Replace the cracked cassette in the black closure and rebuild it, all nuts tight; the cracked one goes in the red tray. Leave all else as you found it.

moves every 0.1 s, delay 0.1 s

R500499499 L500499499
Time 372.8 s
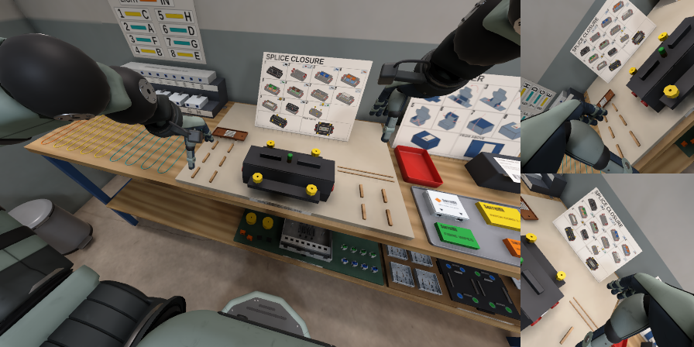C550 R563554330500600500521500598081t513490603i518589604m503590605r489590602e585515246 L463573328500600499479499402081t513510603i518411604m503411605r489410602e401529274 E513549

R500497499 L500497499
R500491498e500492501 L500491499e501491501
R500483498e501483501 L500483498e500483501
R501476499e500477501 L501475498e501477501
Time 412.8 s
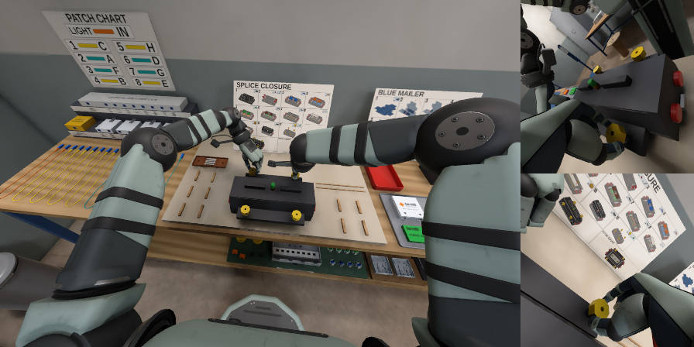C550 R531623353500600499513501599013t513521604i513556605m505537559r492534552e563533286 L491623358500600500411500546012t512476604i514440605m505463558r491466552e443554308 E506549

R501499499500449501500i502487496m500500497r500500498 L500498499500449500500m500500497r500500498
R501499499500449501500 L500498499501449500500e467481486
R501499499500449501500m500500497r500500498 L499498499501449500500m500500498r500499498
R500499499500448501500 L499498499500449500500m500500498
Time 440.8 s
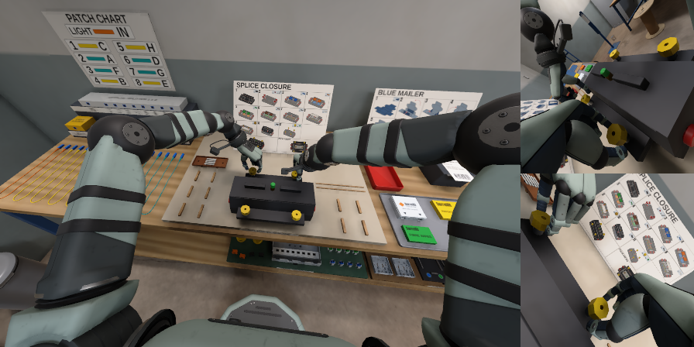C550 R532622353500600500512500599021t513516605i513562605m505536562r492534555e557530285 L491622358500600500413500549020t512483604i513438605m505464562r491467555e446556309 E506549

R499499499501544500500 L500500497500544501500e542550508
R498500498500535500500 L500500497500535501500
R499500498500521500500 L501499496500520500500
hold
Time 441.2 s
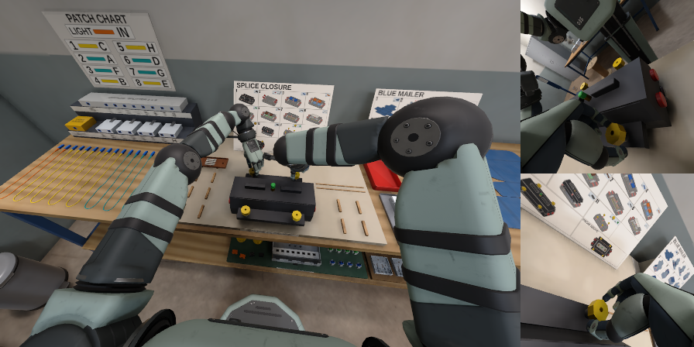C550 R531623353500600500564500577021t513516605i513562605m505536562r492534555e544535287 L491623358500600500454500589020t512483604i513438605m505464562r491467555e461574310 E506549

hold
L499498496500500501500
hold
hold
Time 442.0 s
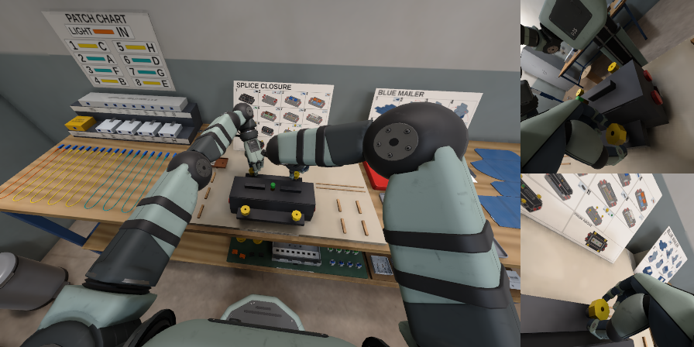C550 R531623353500600500566500575016t513519605i513560605m505536562r492534555e543535288 L491623358500600500456500590016t512480604i513440605m505464562r491467555e461572310 E506549

Rt500500499 Lt500496500i500500499
R501499499500499500500t500505499i500494499 L500499497500499500500t500500499i500502500
R501499499500497500500t500511497i501490497m500500498r500500498 L500499497500497500500t501495499i501507499
R500499499500494500500t501515496i502486496m500500497 L500499497500493500500t501490497i502513497m500500498r500500498
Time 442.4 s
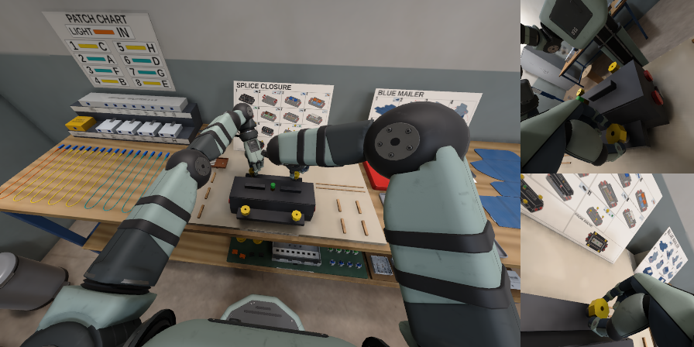C550 R531623353500600500565500576014t513520604i513558606m505536562r492534555e543535288 L492623358500600500455500589014t513478605i513440605m505464562r491467555e461572310 E506549

R501499499500482500500t501515496r500500497 L499499497501479500500t501486497i502516496m500500497
R501499499500469500500m500500497 L499499498500463500500r500500497
R501499499500460500500r500500498 L499498498500452500500m500500497
R501499500500456501500m500500497r500500498 L499498499500446500500r500500498
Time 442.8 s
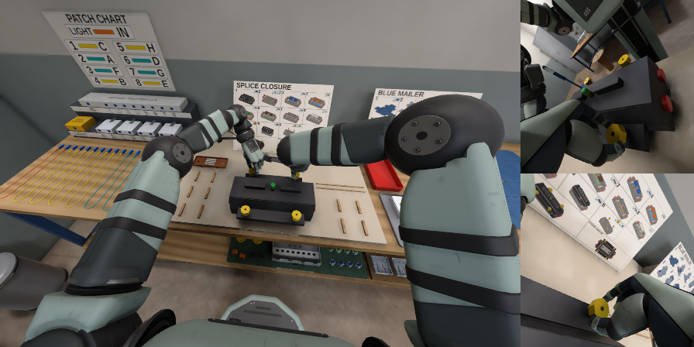C550 R531623353500600500544500590013t513522604i513557605m505537559r492534553e550531286 L491623358500600500431500573012t512478604i513442605m505464560r491466553e451561310 E506549

R501499499500454501500 L499498499500443500500t503486496m500500497r500500498
R501499499500453501500m500500497r500500498e546507496 L499499499500443499500r500500498
R500499499500452500500 L499498499500443499500
R501499499500452501500t500514496i502486496m500500498r500500498 L499498499500444500500m500500498r500499498
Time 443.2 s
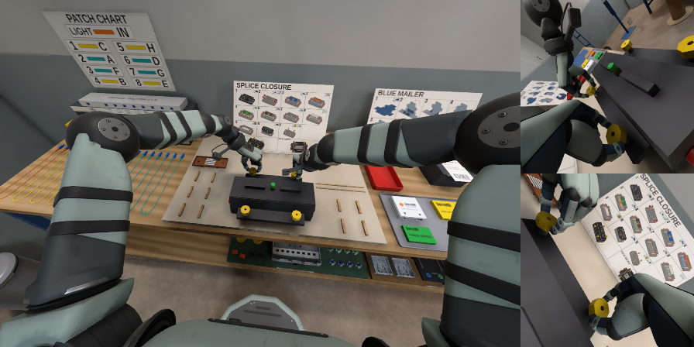C550 R531623353500600500481501598012t514522604i513557605m505537556r492534550e568530283 L491623358500600500400500502012t512478604i513443605m505464556r491466550e434546304 E506549

R501499499500453501500 L500498499500444500500
R501499499500453501500 L500498498501444500500
R500499499500453500500m500501499r500501499 L500499498501444500500t503486496m500499498r500499499
R500499499500452500500 L501499499501444500500
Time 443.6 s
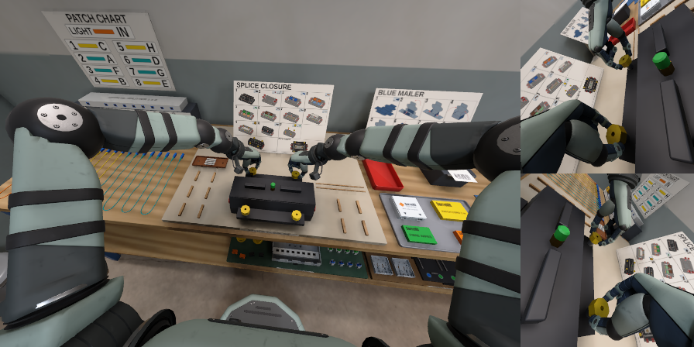C550 R531622353500600500418500558012t513522604i514557605m505537554r492534548e577538286 L491623357500600499437499422012t512477604i513442605m505464554r491465548e432536298 E506549

R500499499500452500500 L501499499500443500500
R500499499500454500500 L501499499500444500500r500499499
R500499499500460500500i501486496r500501499 L501499499501451500500
R500499498500467500500 L501500498501460500500
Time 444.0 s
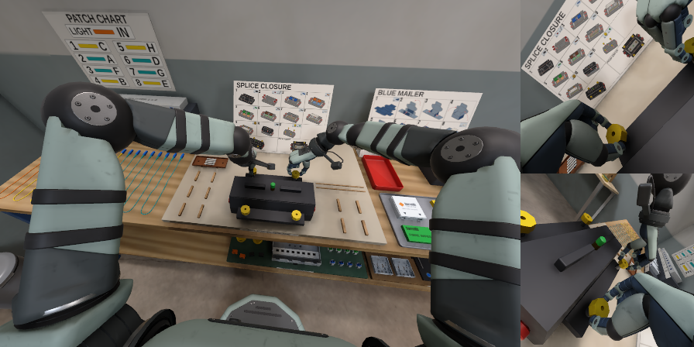C550 R531622354500600500400500501013t513522604i514557605m505538553r492535548e574546292 L490623357500600499503499400013t513478604i513443605m505463553r491464548e447534298 E506549

R500500498499480500500 L501500498500475500500
L501500499500489500500
R500499498500499500500
hold
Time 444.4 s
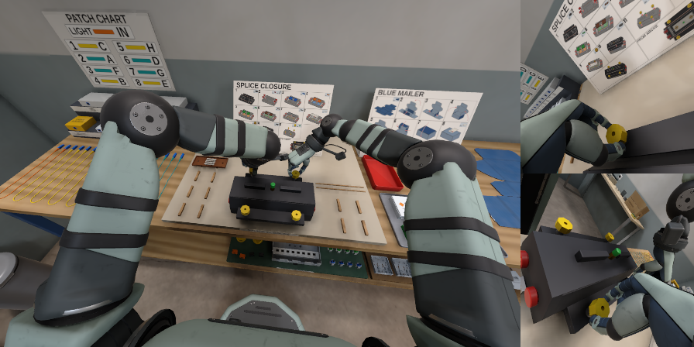C550 R531622354499600500405499470013t513522604i513557605m505538553r492536547e570554296 L491622357500600500541500409013t513478604i513443605m505463553r491464547e460536299 E506549

R500499499
hold
hold
R500498499 L500498499
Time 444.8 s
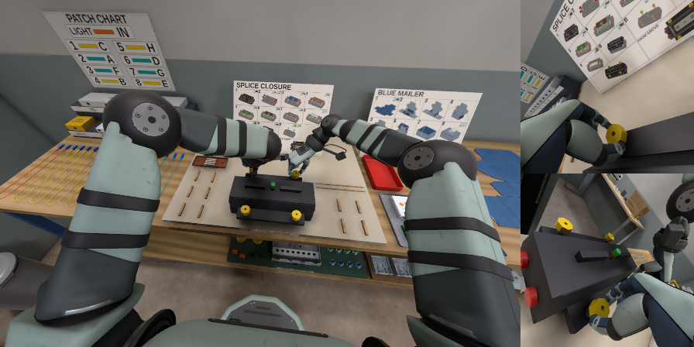C550 R531622354499600500405499470013t513522604i513557605m505538553r492536547e570554296 L491622357500600500541500409013t513478604i513443605m505463553r491464547e460537299 E506549

R500496499 L500496499
R500494499 L500494499
R500493498 L500493499e498501502
R500493498 L499494499
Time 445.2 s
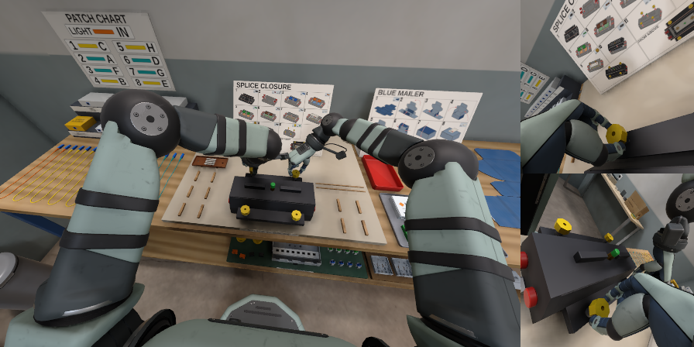C550 R531621354499600500405499470013t513522604i513557605m505538553r492536547e570553296 L491621357500600500541500409013t513478604i513443605m505463553r491464547e460536298 E506549

R500495498 L499496499
L500497499
hold
hold
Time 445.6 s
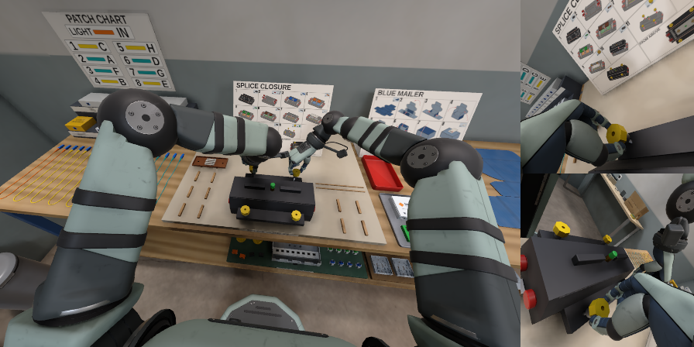C550 R531620354499600500405499470013t513522604i513557605m505538553r492536547e570553296 L491620357500600500541500409013t514478604i513443605m505463553r491464547e459536298 E506549

R499498499
hold
hold
hold
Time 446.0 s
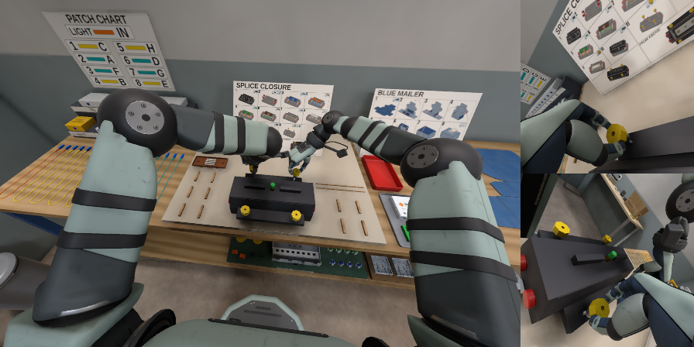C550 R531619354499600500405499470013t513522604i513557605m505538553r492536547e570553296 L491620357500600500541500409013t514478604i513443605m505463553r491464547e459536298 E506549

hold
R499500498 L498499499
R499499497
Lt500486496
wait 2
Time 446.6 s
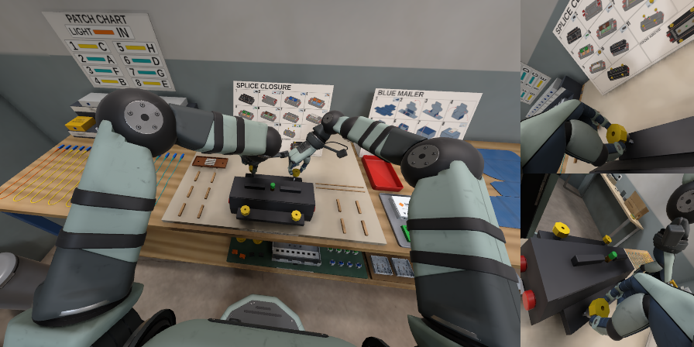C550 R531619353499600500405499470013t513522604i513557605m505538553r492536547e570552295 L490620357500600500541500409013t513478604i513443605m505463553r491464547e459536298 E506549

R501497501500503500500 L499497500500503500500
R504494504500508500500 L497495502500507500500
R510492511500518499500 L495493506500516500500
R514495516500527499500 L493494510500524500500
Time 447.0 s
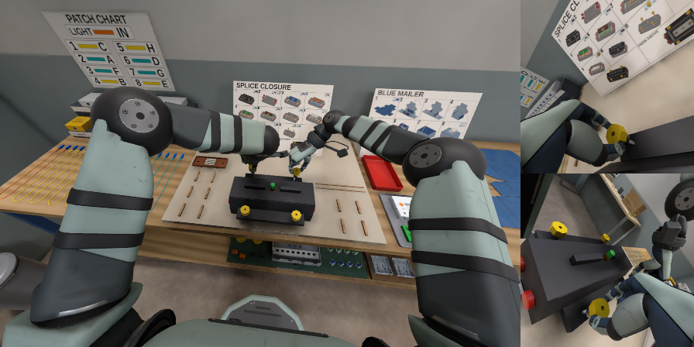C550 R532618355499600500403499478013t513522604i513557605m505538553r492536547e572551294 L490619358500600500534500406012t513478604i513443605m505463553r491464547e455534298 E506549

R515504517500533500500 L491495514500530500500
R513514514501536500500 L490498515500533500500
R509524509501536500500 L491502514500534500500
R506529506501534500500e510501496 L493506511501534500500
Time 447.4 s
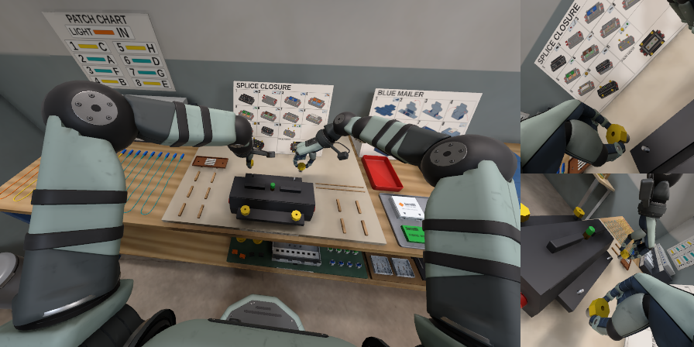C550 R538620362500600500402500519013t513522604i513557605m505538553r492536547e576548292 L487617363500600500497500400012t513478604i513443605m505463553r491464547e443534298 E506549

R504528503500527500500 L495511507501534500500
R502524501500519500500 L496515505500534500500
R501516500500510500500 L497517504500535500500
R500510499 L497517503500535500500
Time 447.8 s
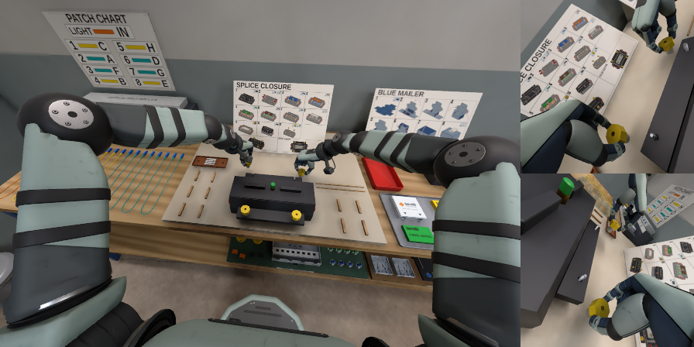C550 R540631364499600500417500556013t513522604i513557605m505538553r492536547e579549291 L485622367500600500450500413012t513478604i513443605m505463553r491464547e432539299 E506549

L498517502500533500500
R499501499501500499500 L498518501501531500500
L499517500501524500500
L499516500500515500500
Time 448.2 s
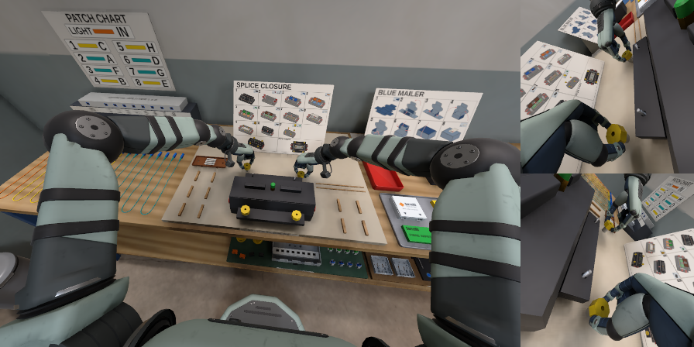C550 R540634364500600500419500558013t513522604i513557605m505538553r492536547e579550292 L484629369500600500416500446012t513478604i513443605m505463553r491464547e430547303 E506549

L500512499500507500500
L500507499
L500502499
hold
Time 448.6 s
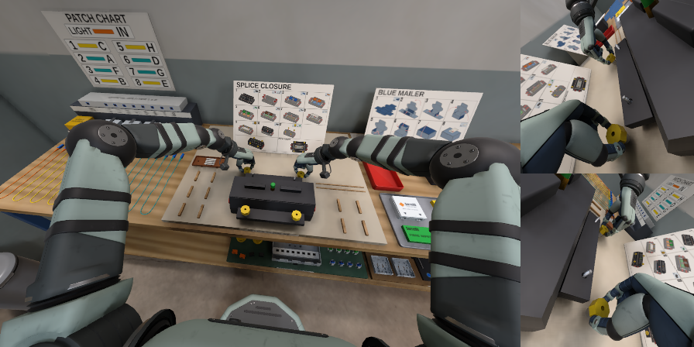C550 R540634364500600500419500559013t513522604i513557605m505538553r492536547e578549292 L484635369500600500409500459012t513478604i513443605m505463553r491464547e431552305 E506549

hold
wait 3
L500500498
R500500498t500513497i502485496 L500501498
R500501498 L500501499
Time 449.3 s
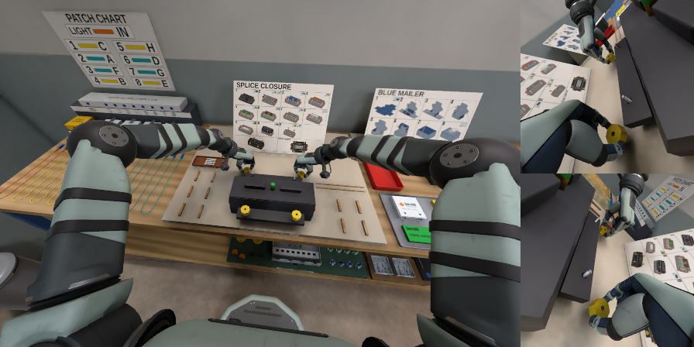C550 R540634364500600500419500558013t513522604i513557605m505538553r492536547e578550292 L484635369500600500409500459012t513478604i513443605m505463553r491464547e431552306 E506549

R500501499
R500501499 L500500499
L500501499
R500500498
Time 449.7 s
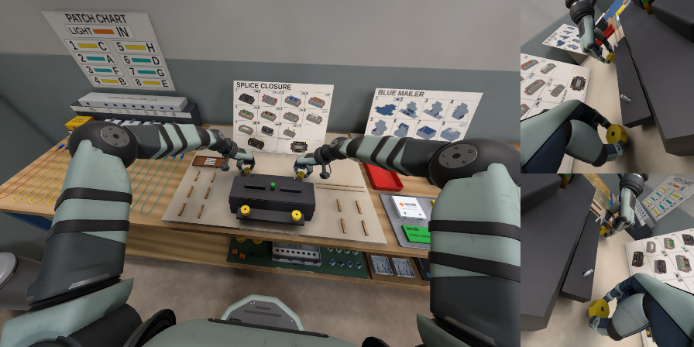C550 R540635364500600500419500559013t512521604i513556605m505538553r492536547e578550292 L484636369500600500409500459012t513478604i513443605m505463553r491464547e431552306 E506549

R500500499 L500500498
hold
hold
hold
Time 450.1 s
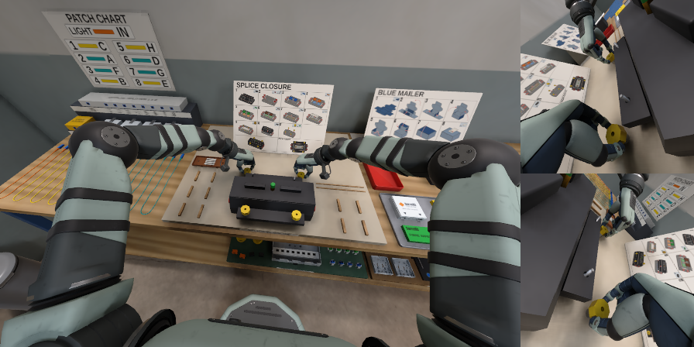C550 R540635364500600500419500559013t512521604i513556605m505538553r492536547e578550292 L484636369500600500409500459012t512478604i513443605m505463553r491464547e431552306 E506549

hold
R500500499
R500501499
hold
R500501498
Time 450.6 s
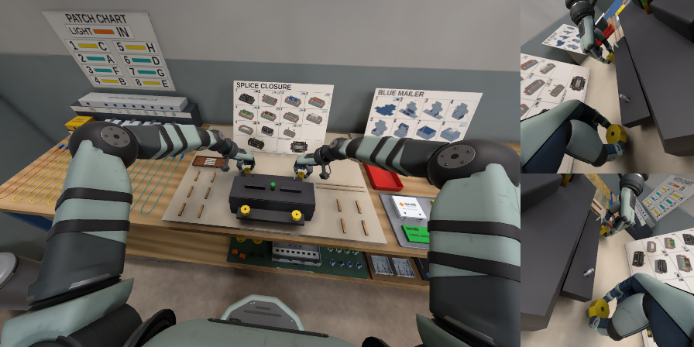C550 R540635364500600500419500558013t512521604i513556605m505538553r492536547e578550292 L484636369500600500409500459012t512478604i513443605m505463553r491464547e431552306 E506549

Rt502515496
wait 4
Rt501507498i501493498 Lt501493498i501507498
Rt499500500i500499500 Lt501500500i500501500
Rt500499500i500501500 Lt500501500i500499500
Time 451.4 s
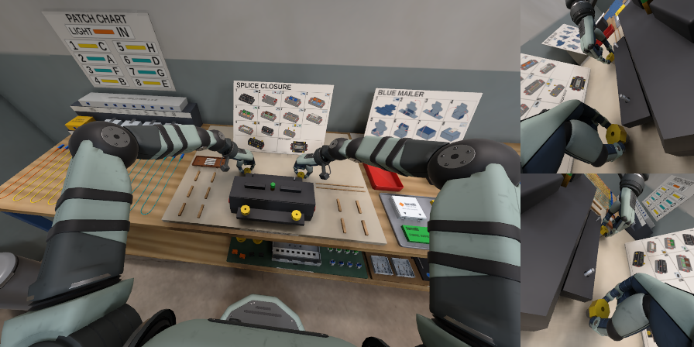C550 R540635364500600500419500558014t512521604i513557605m505538553r492536547e578550292 L484636369500600500409500459013t512478604i513442605m505463553r491464547e431552306 E506549

L500500499
Rt500499500i500501500 Lt500501500i500499500
Ri500501500 Lt500501500
Rt500495500i500505500 Lt500505500i500495500
R500499499t501493500i500508500m500499504r500499504 Lt500508500i500492500m500501504r500501504
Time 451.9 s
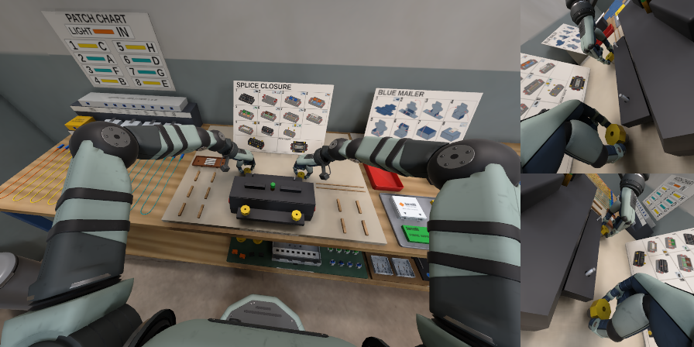C550 R540636364500600500419500558017t511519604i512559605m505538553r492536547e578550292 L484636369500600500409500459016t512480604i512440606m505463553r491464547e431553306 E506549

Rt501492500i500509500m500500505 Lt500509500i500492500m500501506r500502505
Rm500500505r500499504 Lm500501506r500502506
Rm500500505r500499504 Lm500500505r500501504
Rm500499504r500499504 Lm500500504r500500503
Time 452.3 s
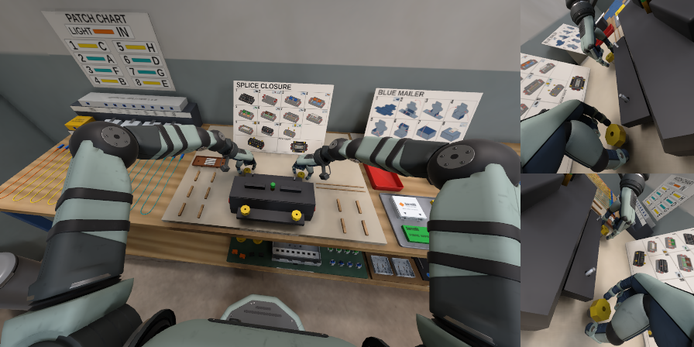C550 R540636364500600500419500558029t512511604i512568605m505537558r492535551e578550292 L484636369500600500409500459028t512489604i512432606m505464558r491466552e431553306 E506549

Lr500500502
Rm500500502r500500502
hold
hold
R500497499 L500497499
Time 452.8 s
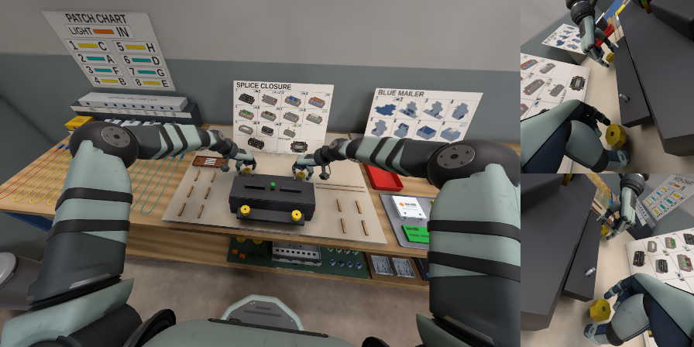C550 R540636364500600500419500558030t512510604i512569605m505537562r492534555e578550292 L484636369500600500409500459029t512490604i512431606m505464562r491466555e431553306 E506549

R500494499 L500494499
R500485498 L500486497500502500500
R499474495500499501500 L500474495500506500500
R498461492 L500462492500510500500
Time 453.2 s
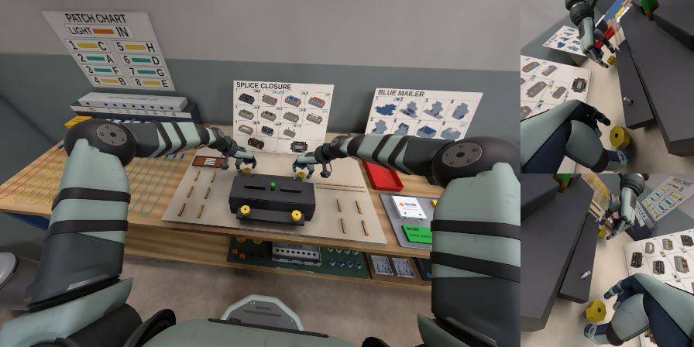C550 R540632363500600500419500558030t512510604i512569605m505537563r492534555e579549291 L484632368500600500408500461029t512490604i512431606m505464562r491466555e431551305 E506549

R497453488500498500500 L500454488500515500500
R495454482500497500500 L500455481500519500500
R493464473500497500500 L501464472500520500500
R490477463499497500500 L502478461500521500500
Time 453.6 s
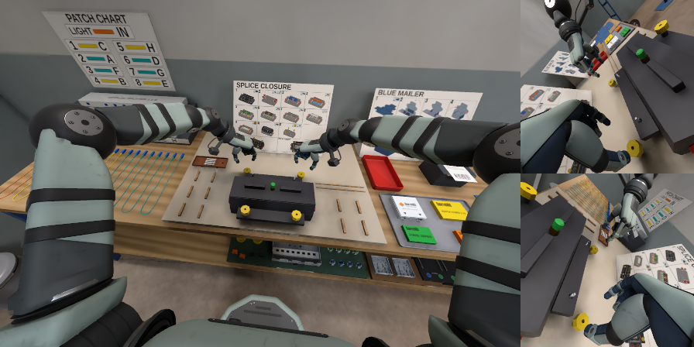C550 R538613356500600501417499555030t512510604i512569605m505537563r492534555e580534282 L485613361500600500401500486030t512490604i512431606m505464562r491466555e430540299 E506549

R488489454499497500500 L502490452500521500500
R486497448500497500500 L502497446500521501500
R486499446500498500500e511484476 L502499444499520501500
R486500446500497500500 L503500444499520500500e493487487
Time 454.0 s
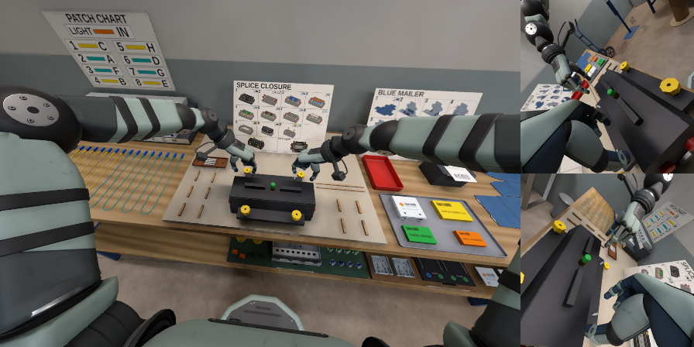C550 R533610336500600500415500552030t512510604i512569605m505537563r492534555e584525271 L486611340500600500401500516030t512490604i512431606m505464562r491466555e426531292 E506549

R486501447500497500500 L502502445499521500500e494489488
R487505452499497500500 L502506450500519500500e498491491
R489511460 L502512459500516500500
R492515472 L501515472500511500500
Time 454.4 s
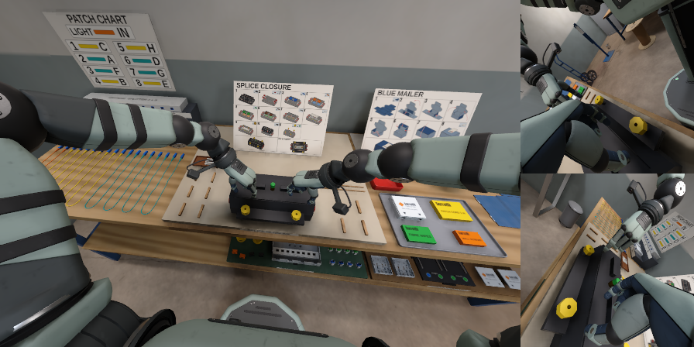C550 R528613317500600500413500549030t512510604i512569605m505537563r492534555e587521264 L487614320500600501409500542030t512490604i512431606m505464562r491466555e425527289 E506549

R496515486500499500500 L500515486
R499511495 L500511495499502500500
hold
hold
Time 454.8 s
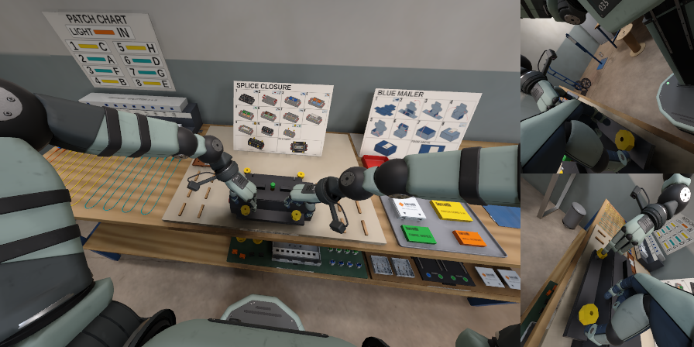C550 R527617313500600500412500548030t512510604i512569605m505537563r492534555e587522265 L487618316500600500411500547030t512490604i512431606m505464562r491466555e426528289 E506549

hold
hold
hold
R500500500
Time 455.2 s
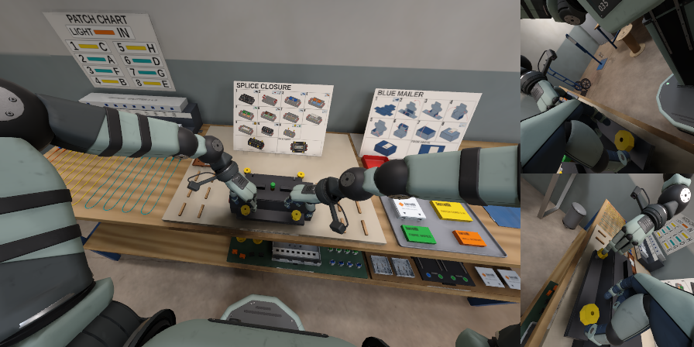C550 R527617313500600500412500548030t512510604i512569605m505537563r492534555e587522265 L487618316500600500411500547030t512490604i512431606m505464562r491466555e426528290 E506549

R500500500 L501500500
hold
hold
hold
R501502499t500504500i500497500 L499502500t500496500i500503500
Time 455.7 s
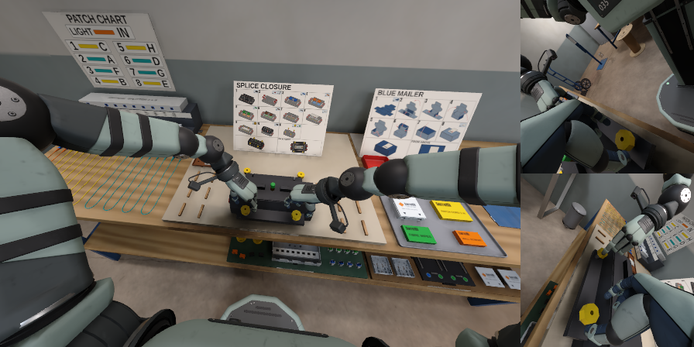C550 R527617313500600500412500548030t512510604i512569605m505537563r492534555e587522265 L487618316500600500411500547030t512490604i512431606m505464562r491466555e426528290 E506549

R501506499500499500500t500505500i500495500 L499506500501499500500t500495500i500505500
R501509499i500495500 L499509500t500495500
R501510499i500498500 L500510500t500498500
R501509499t501507499i501493499m500500499r500500499 L500509499t501493499i501507499m500500499r500500499
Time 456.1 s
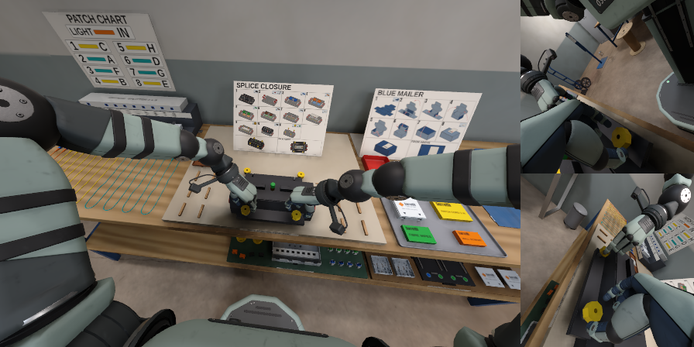C550 R527620313500600500412500547023t512515604i512564605m505537562r492534555e587524267 L487621317500600500411500546023t512485604i512436606m505464562r491466555e426529291 E506549

R500507499t500501500i500498500m500500499r500499500 L500507499t500499500i500502500m500499500r500500501
Rt500504499i500495499r500500499 Lt500496499i500506499r501500500
Rt500498500i500502500m500500501r500500501 Lt500502500i500498500r500500501
Rm500500501 Li500498500
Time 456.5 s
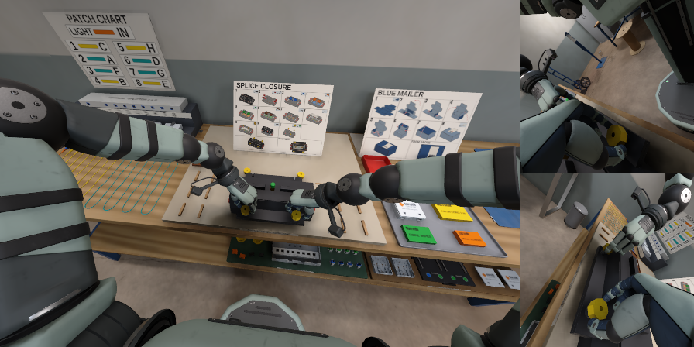C550 R527623313500600500412500547017t513518604i513560605m505537562r492534555e587525269 L487623317500600500411500546017t513482604i513440605m505463562r492466555e427530292 E506549

Lt500502501
R500500499t500501500i500499500 Lt500500501i500501500
Rt500504500i500496500 Lt500496500i500504500
Lt500494500
Rt500504500i500496500 Li500504500
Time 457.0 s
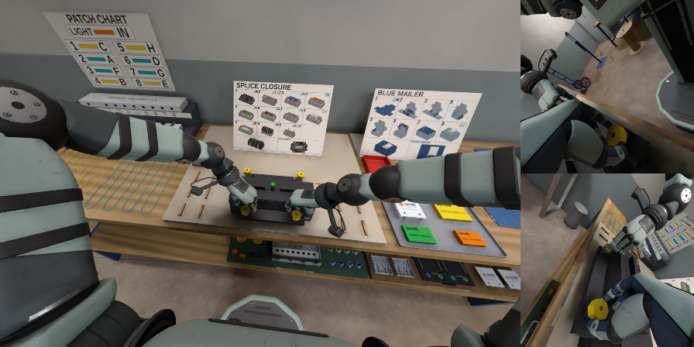C550 R527623313500600500412500547018t513518604i513561605m505537562r492534556e587525269 L487623317500600500411500546019t513483605i513440605m505463562r491466556e427530292 E506549

Rt500503500i500501500 Lt500496500i500504500
Rt500503500 Lt500495499i500506499r500500499
Rt500505499i500494499r500500499 Lt502482494i503518494m500500498r500500498
Rt501517495i502480495m500500498r500500498 Lt504470487i505529487m500500497r500500497
Rt503529488i504470488m500500497r500500497 Lt504467485i505531485
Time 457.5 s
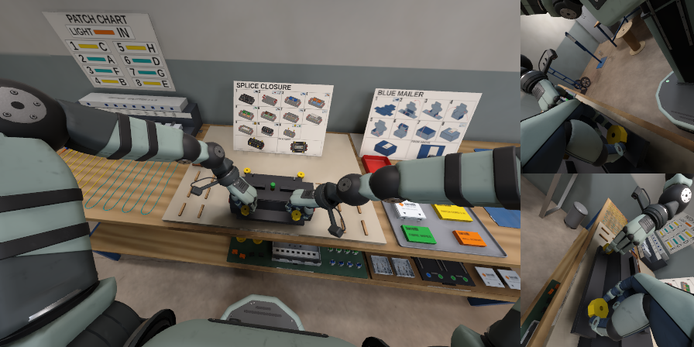C550 R527623313500600500412500547014t513522604i513560605m505537562r492534556e587525269 L487623317500600500411500546013t513478604i513443605m505463562r491466555e427530292 E506549

Rt503531486i505469486 Lt504467485i505532485m500500497r500500498
Rt504532485i505468485m500500497r500500498 Lr500500498
Rt504532486r500500498 Lm500500497r500500498
R500499499500498500500m500500497r500500498 L500500499500498500500r500500498
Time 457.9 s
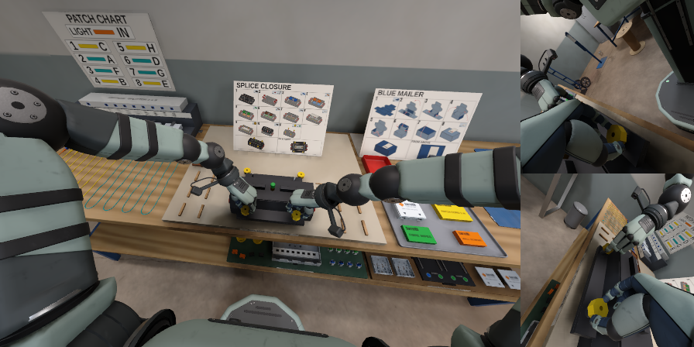C550 R527623313500600500412500547011t512523604i514557605m505537559r492534553e587525269 L487623317500600500411500546011t513477604i513443605m505463558r491466552e427530292 E506549

R500499499500489500500r500500498 L500500499500489500500
R500499499500480500500 L499499499500480500500m500500498r500499498
R500499499500477500500t504532485m500500498r500500498 L499499499500476500500
R500499499500478500500 L499499499500478500500
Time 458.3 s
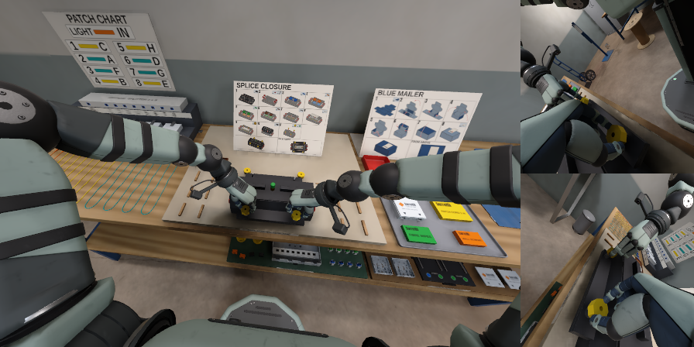C550 R527623313500600500406500534011t513523604i513557605m505537556r492534550e588526270 L487623317500600500405500532011t512477604i513443605m505463556r491466550e424530290 E506549

R500499499500483500500 L499499499500483500500m500499498r500499498
R500499499500488500500m500501498r500501498 L500499499500488500500
R500499498500490500500 L500499499500490500500
R499499498500490500500 L500499499500490500500
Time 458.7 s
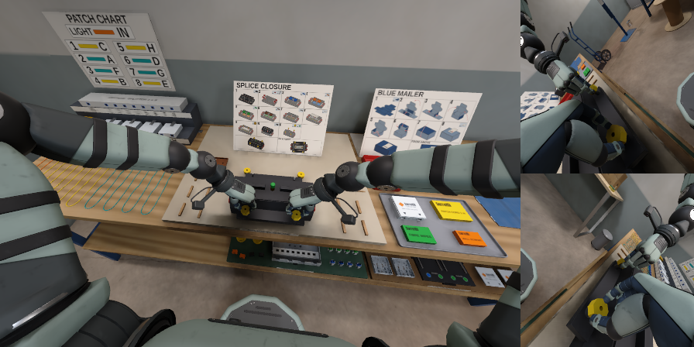C550 R527623313500600500400500509011t513524604i513557605m505537554r492534548e586528273 L487623317500600500400500507012t512477604i513443605m505462553r491464548e421529288 E506549

R499499499500490500500 L500499499500490500500
R500499499500491500500m500500499r500501499 L500499499501491500500
R500499498500491500500 L499499499501491500500
R500499498500491500500 L499499499500491500500
